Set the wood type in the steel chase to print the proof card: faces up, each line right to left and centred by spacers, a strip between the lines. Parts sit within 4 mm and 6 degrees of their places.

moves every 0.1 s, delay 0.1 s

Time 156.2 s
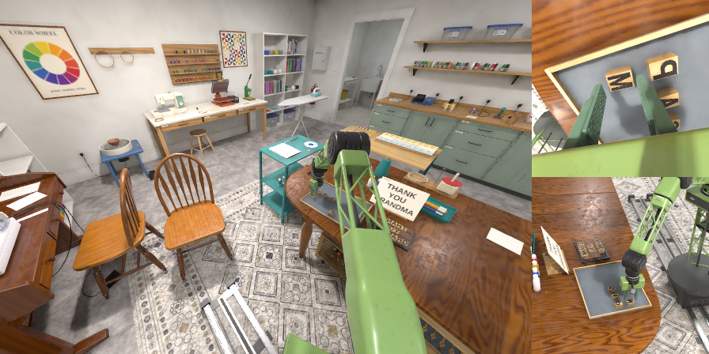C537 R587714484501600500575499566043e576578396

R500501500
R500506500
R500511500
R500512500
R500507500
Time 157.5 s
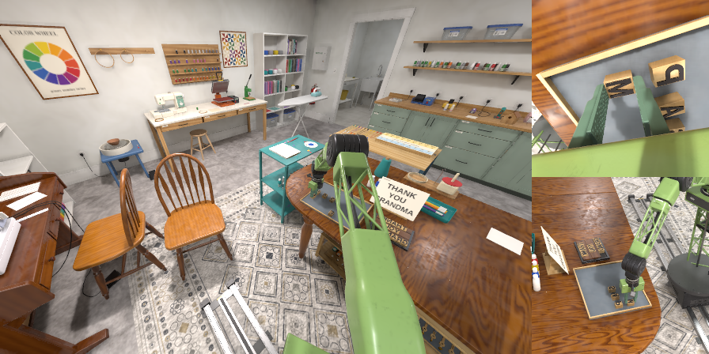C537 R587719484500600501575499566035e576580397

R500495500
R501488499
R505482495
R511478490
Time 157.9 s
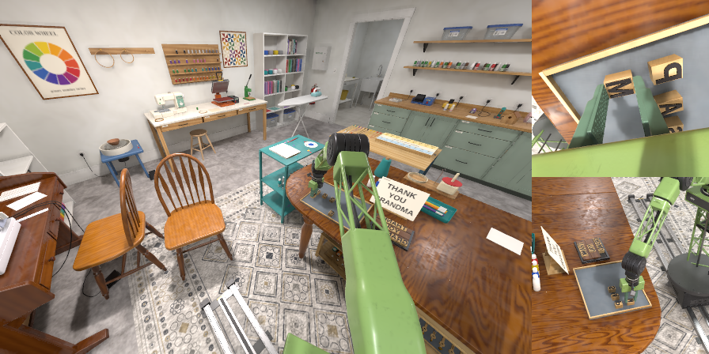C537 R587717484500600501575499566035e576579396

R522480481
R531485472499499501500
R537489466
R539493464499499500500
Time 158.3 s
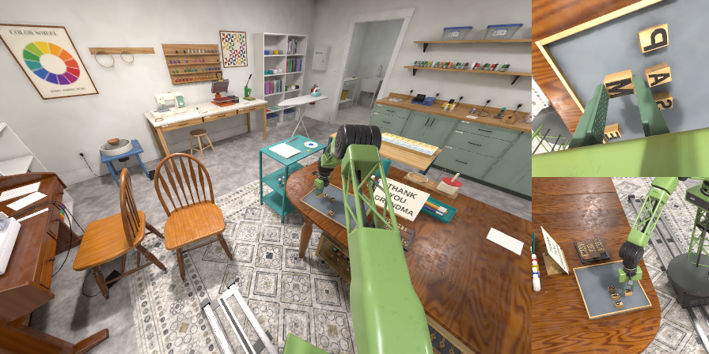C537 R596709476500600501574500567035e582569391

R540497463
R540500463500499500500
R540500463500499500500
R540499463
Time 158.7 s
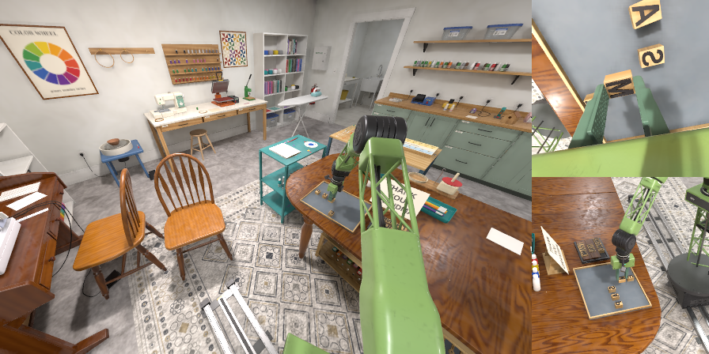C537 R612707461500600501573500568035e594559384

R540499464499499500500
R540500464
R540500463500499500500
R540500463500499499500
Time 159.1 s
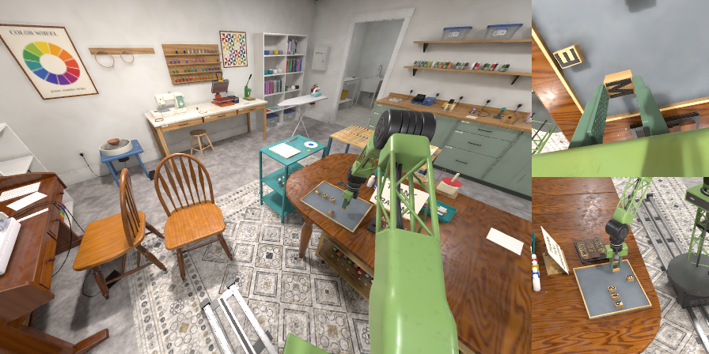C537 R629707445500600500573500569035e606553377

R540500463
R540501464499499500500
R540501463
R539502464500499500500
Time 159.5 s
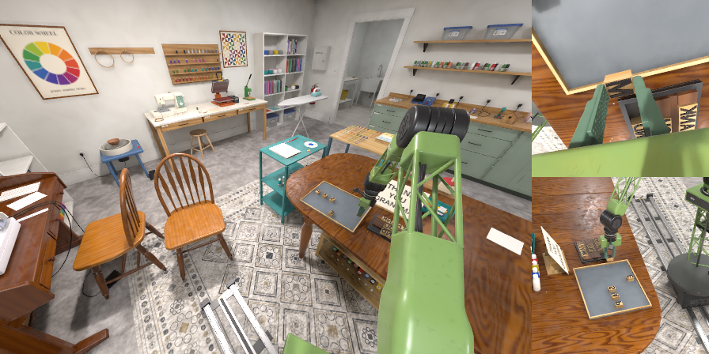C537 R647707429500600500572500570035e619549369

R535505467
R531507472500499500500
R522511480
R513512488
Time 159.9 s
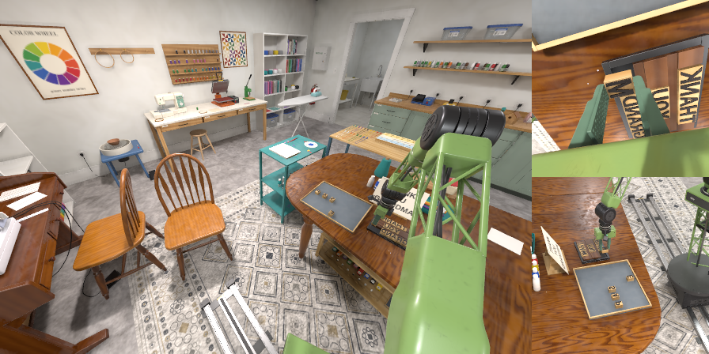C537 R662709415500600500571500571035e631548362

R506508495
hold
R500500500
hold
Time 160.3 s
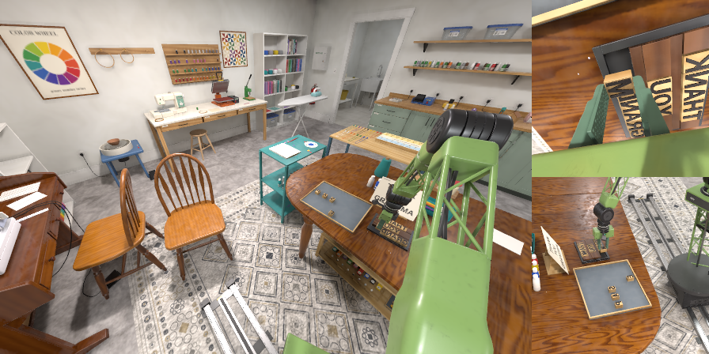C537 R665712412500600500570500571035e634550361

R500501500
R500506500
R500511500
R501510502
R502506503500499499500
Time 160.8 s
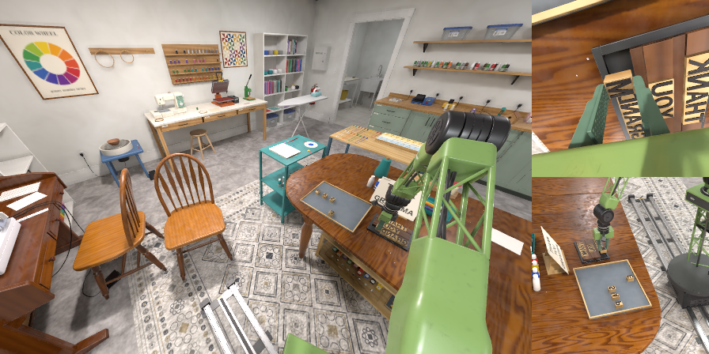C537 R665715412500600500570500571035e635552362

R502506502
R502508500500500500500
R502507498
R502505498500500500510
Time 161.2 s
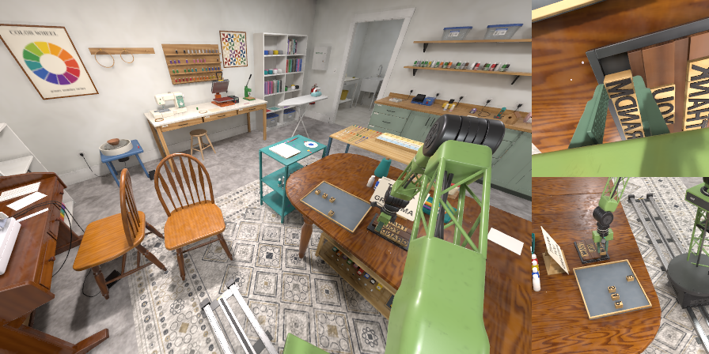C537 R666718412500600500570500572035e636554363

R501502499500500500505
R500501500
hold
R500499500
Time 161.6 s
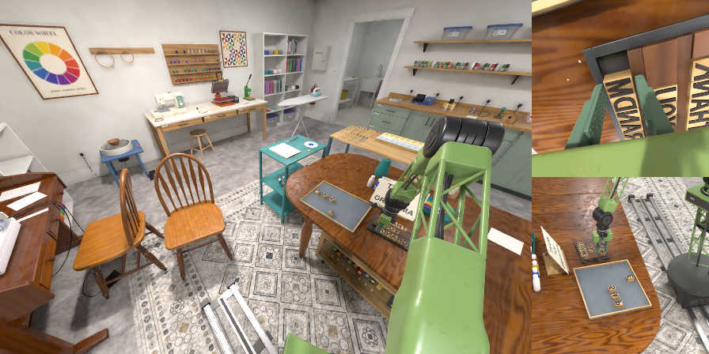C537 R667719412500600500570500571040e636555363

R500494500
R499488501
R496485505
R491486511500500500503
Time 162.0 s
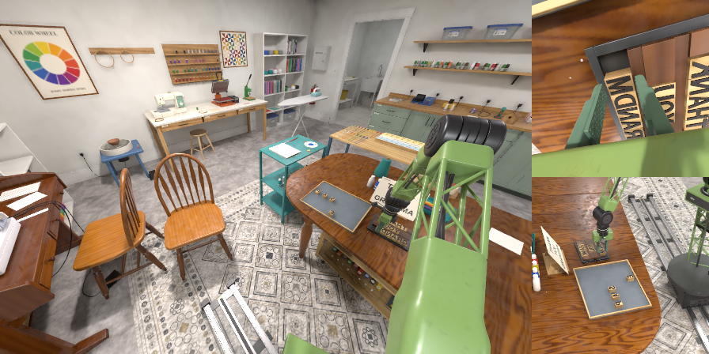C537 R666717412500600500570500571040e636554363

R482489522
R474492532500499500500
R469495538
R467497540
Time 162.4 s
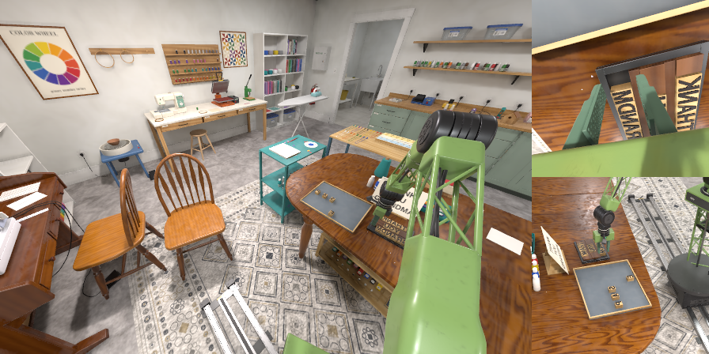C537 R659712421500600500570500572043e629552365

R466498542
R466499542
R466500541
R466501541500499500500
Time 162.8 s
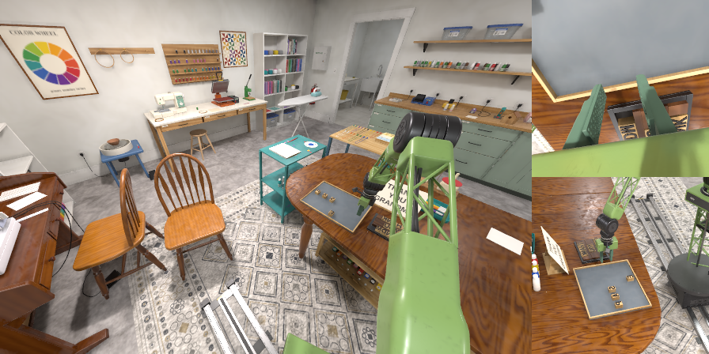C537 R645711439500600500569500572043e617556374

R466501541
R466500541
R467500541
R467501542501499500500
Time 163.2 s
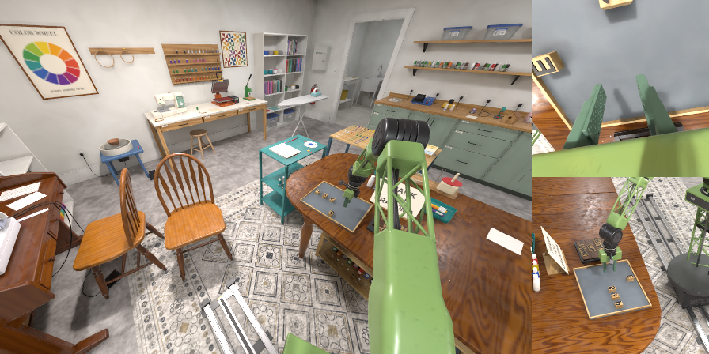C537 R631711456500600500569500573043e606563382

R466501541
R467502540
R470503537
R474505532
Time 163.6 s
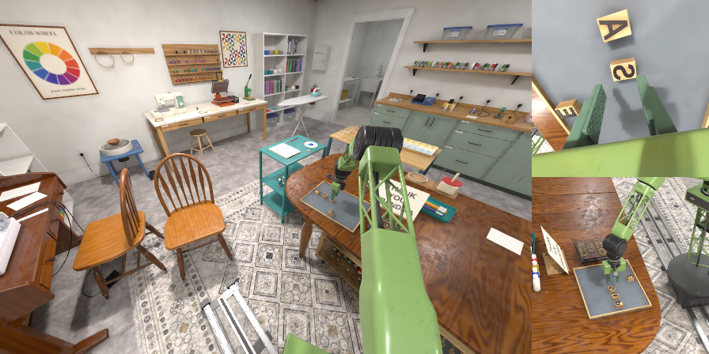C537 R616711474500600500568500573043e595571389

R482507523500499500500
R489509514
R495506506
hold
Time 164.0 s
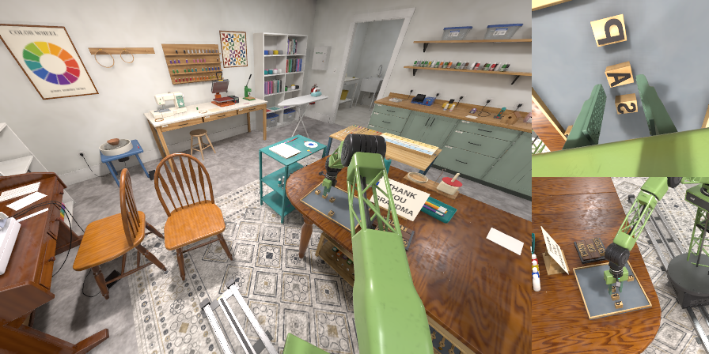C537 R608714484500600499567500574043e590580394

hold
hold
R500506500
R500512500
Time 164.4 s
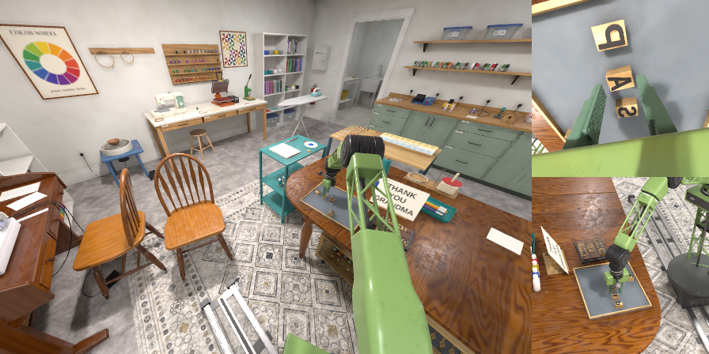C537 R608715485500600500567500574043e589581395

R500513500
R500507500
R500502500501500500500
hold
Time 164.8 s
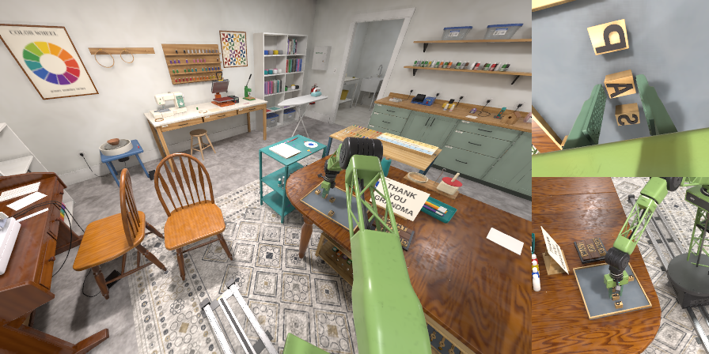C537 R608719485500600500567500574043e590584396

R500500500500500500479
hold
hold
hold
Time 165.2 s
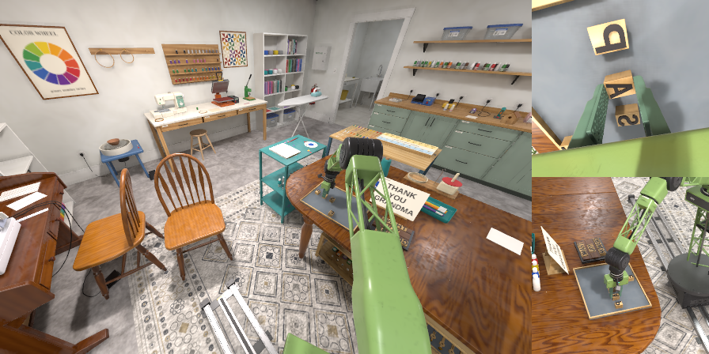C537 R608719484500600500567500574035e590584396

hold
hold
R500497500
R500491500
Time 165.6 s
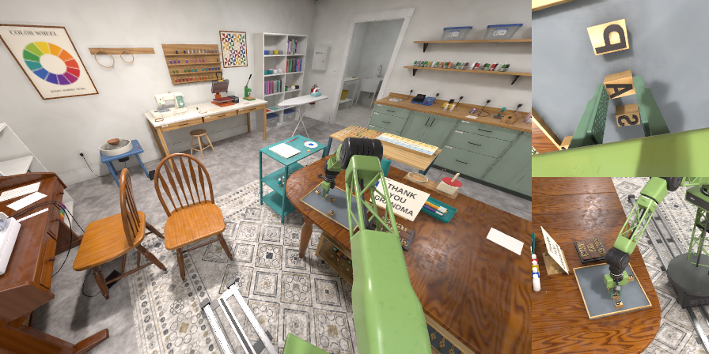C537 R608719484500600500567500574035e590584396

R503485497
R507480492
R514479482
R522482471500501501500
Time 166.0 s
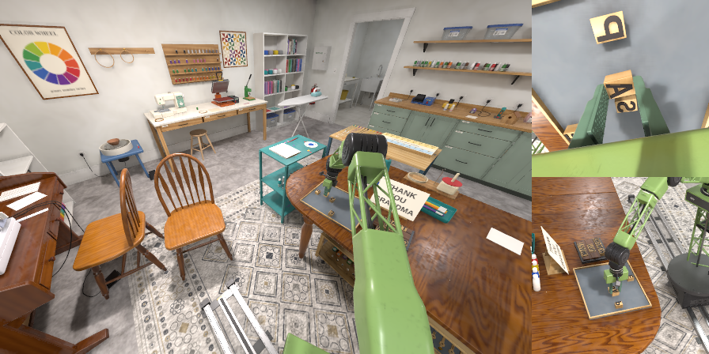C537 R610712482500600500567499574035e590579394

R529487462
R534492457
R534495456
R535498456499501499500
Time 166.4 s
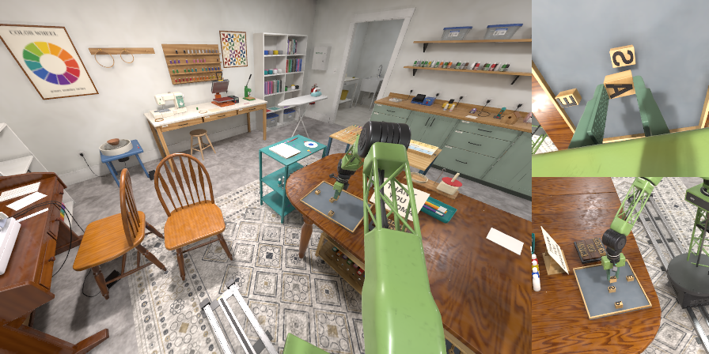C537 R622707466500600501568500573035e598566386

R535500456
R534500456
R534499456
R534500456
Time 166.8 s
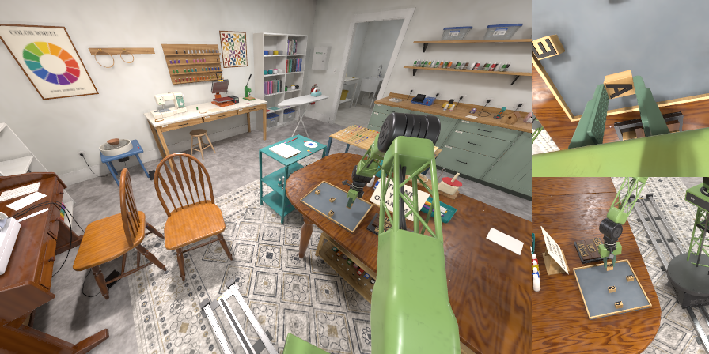C537 R637707447500600501569499573035e609557377

R534501456500501500500
R535501456
R533503458499501500500
R529507463
